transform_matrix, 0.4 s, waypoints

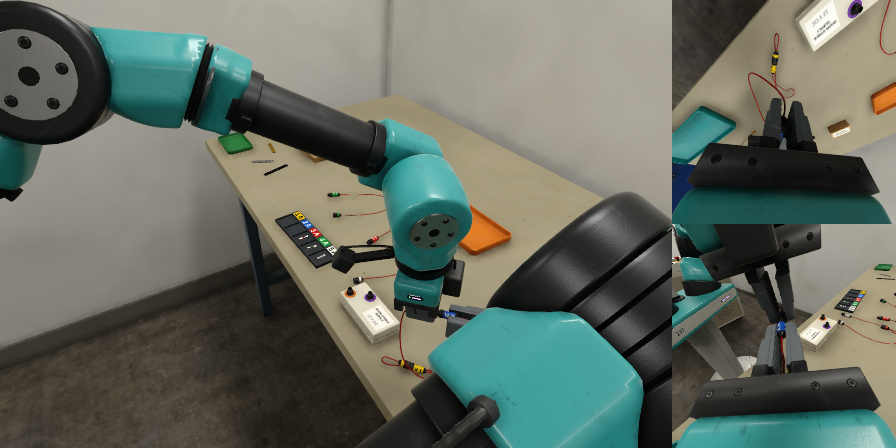R 584 -299 132, -22 98 -1, 97 22 11, 9. L 571 -253 151, 18 2 -98, 96 22 18, 11. Camera 165 -393 600, 67 45 -59, 54 -84 -4
right matrix: -0.107 0.970 -0.218 0.584 -0.013 0.218 0.976 -0.299 0.994 0.107 -0.011 0.132; gripper: 0.009
left matrix: -0.216 0.960 0.178 0.571 0.976 0.217 0.018 -0.253 -0.021 0.178 -0.984 0.151; gripper: 0.011

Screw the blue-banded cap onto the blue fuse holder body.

right matrix: 0.671 0.706 -0.227 0.576 0.160 0.161 0.974 -0.301 0.724 -0.690 -0.005 0.136; gripper: 0.000
left matrix: -0.218 0.959 0.179 0.571 0.976 0.218 0.018 -0.253 -0.022 0.178 -0.984 0.152; gripper: 0.000
